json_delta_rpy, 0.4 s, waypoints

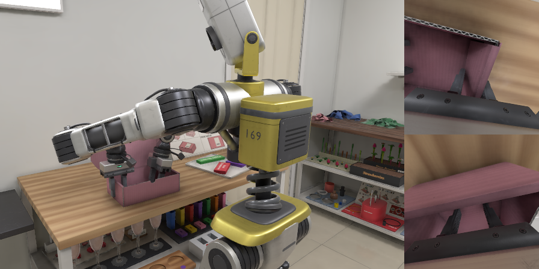R 453 27 17, 2 26 -97, -100 9 0, 50. L 471 171 27, 0 0 -100, 8 100 0, 30. Base. Camera -508 647 505, 72 -65 -24, -67 -74 1

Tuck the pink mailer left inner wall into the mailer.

{"right": {"position": {"x": -0.3, "y": 0.0, "z": -8.0}, "rotation": {"roll": -0.1, "pitch": 0.0, "yaw": -0.1}}, "left": {"position": {"x": 1.4, "y": 7.9, "z": 0.0}, "rotation": {"roll": -0.1, "pitch": 0.2, "yaw": -0.1}, "grip": 0.17}}
